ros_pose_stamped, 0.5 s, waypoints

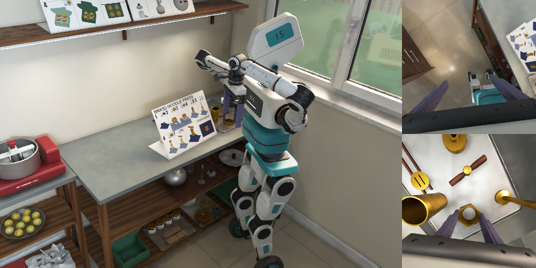R 27 -490 27, 0 0 -100, -96 29 0, 60. L 333 167 452, 0 0 -100, 0 -100 0, 128. Base. Camera 956 1436 1222, -30 -80 -52, -94 33 5
right_pose: {position: {x: 0.0267, y: -0.4904, z: 0.0268}, orientation: {x: -0.596, y: 0.803, z: 0.000, w: 0.000}}
right_gripper: {position: 0.0597}
left_pose: {position: {x: 0.3331, y: 0.1671, z: 0.4519}, orientation: {x: 1.000, y: 0.000, z: -0.001, w: 0.001}}
left_gripper: {position: 0.1280}
base: {forward: 0.0000, left: 0.0000, turn_left: 0.000}

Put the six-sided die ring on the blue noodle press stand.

right_pose: {position: {x: 0.0271, y: -0.4907, z: 0.0594}, orientation: {x: -0.595, y: 0.803, z: 0.000, w: 0.000}}
right_gripper: {position: 0.0494}
base: {forward: -0.0001, left: 0.0000, turn_left: 0.000}
